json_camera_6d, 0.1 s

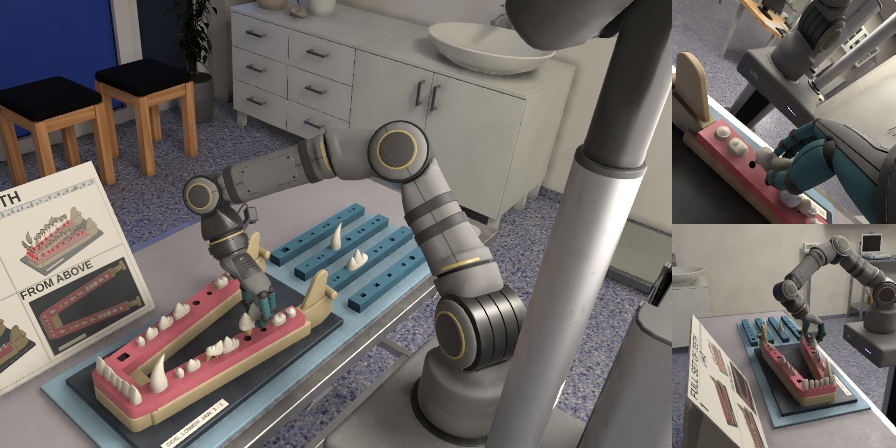R -132 151 1010, -6 84 54, 69 43 -58, 17, tips 12 23 104, 20 53 105, 5 54 105. Base. Camera 1608, 7 -84 -54
{"arm": {"position": [-0.132, 0.151, 1.010], "rotation": [0.723, -0.335, 0.604, 0.688, 0.430, -0.584], "gripper": 0.017, "thumb": [0.012, 0.023, 0.104], "index": [0.020, 0.053, 0.105], "middle": [0.005, 0.054, 0.105]}, "base": [0.000, 0.000, 0.000]}

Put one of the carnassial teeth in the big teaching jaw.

{"arm": {"position": [-0.133, 0.151, 1.011], "rotation": [0.724, -0.333, 0.604, 0.686, 0.433, -0.584], "gripper": 0.003, "thumb": [0.014, 0.031, 0.103], "index": [0.019, 0.049, 0.104], "middle": [0.005, 0.051, 0.104]}, "base": [0.000, 0.000, 0.000]}
